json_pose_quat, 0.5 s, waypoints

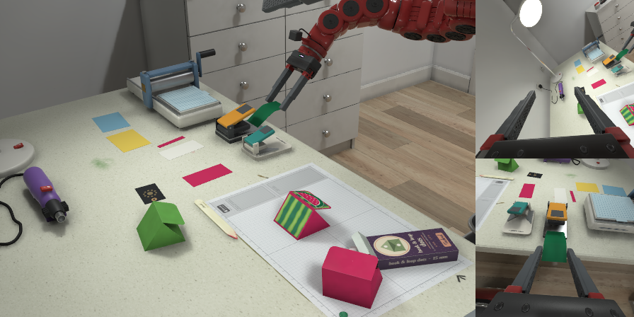R 394 -486 54, 71 0 -70, 0 -100 0, 50. L 766 -25 466, 23 -90 -37, -84 0 -54, 80. Camera 1177 622 637, -45 -75 -48, -85 53 -4
{"right": {"position": [0.394, -0.486, 0.054], "rotation": [0.001, -0.923, -0.001, -0.385], "gripper": 0.050}, "left": {"position": [0.766, -0.025, 0.466], "rotation": [0.193, 0.469, -0.680, 0.529], "gripper": 0.080}}

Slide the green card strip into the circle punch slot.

{"right": {"position": [0.408, -0.485, 0.028], "rotation": [-0.001, -0.924, -0.001, -0.384], "gripper": 0.046}}
